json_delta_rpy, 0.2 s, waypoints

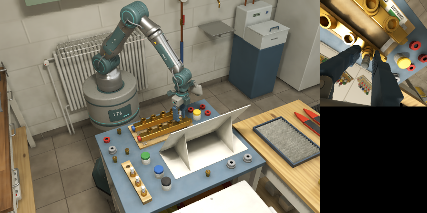R 470 264 952, 0 -1 -100, -36 93 -1, 34. Base. Camera 1512 -313 1973, -72 31 -63, 43 90 -5

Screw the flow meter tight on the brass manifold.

{"arm": {"position": {"x": -6.6, "y": -4.8, "z": -0.4}, "rotation": {"roll": 0.0, "pitch": 0.1, "yaw": 29.5}}, "base": {"forward": 0.0, "left": -0.1, "turn_left": 0.0}}
